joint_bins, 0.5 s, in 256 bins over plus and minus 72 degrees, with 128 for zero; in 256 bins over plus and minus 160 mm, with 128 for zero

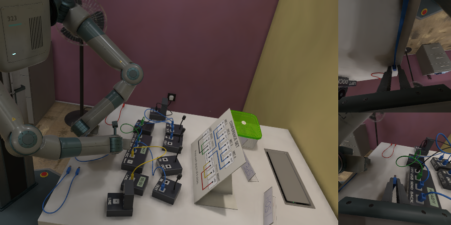R joints 41 5 -75 66 -83 56 -81, 441 214 55, -38 73 -57, 89 46 -1, 11. L joints 58 14 -133 100 82 -94 41, 227 260 17, -39 72 -57, -88 -47 0, 21. Torso joints 817. Base. Camera 1061 -774 949, -31 80 -51, 89 44 15

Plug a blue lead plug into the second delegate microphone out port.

128 128 128 128 128 128 128 0 128 128 128 128 128 128 129 0 128 128 128 128
